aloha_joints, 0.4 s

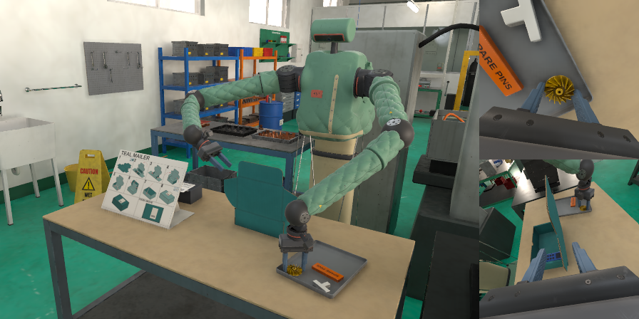R joints 65 59 -79 100 128 -51 -70, 765 -230 267, 1 83 -56, 100 -4 -4, 50. L joints 76 23 -108 56 91 -62 71, 960 188 20, 0 0 -100, 58 -82 0, 54. Torso joints 853. Base. Camera 2020 574 745, -83 -48 -29, -51 86 2
[1.318, 0.394, -1.884, 0.984, 1.585, -1.090, 1.242, 0.49, 1.133, 1.037, -1.385, 1.741, 2.237, -0.891, -1.221, 0.45, 0.853, 0.000, 0.000, 0.000]

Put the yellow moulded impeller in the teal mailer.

[1.339, 0.411, -1.877, 1.018, 1.581, -1.112, 1.257, 0.41, 1.133, 1.037, -1.386, 1.741, 2.237, -0.891, -1.221, 0.45, 0.853, 0.000, 0.000, 0.000]
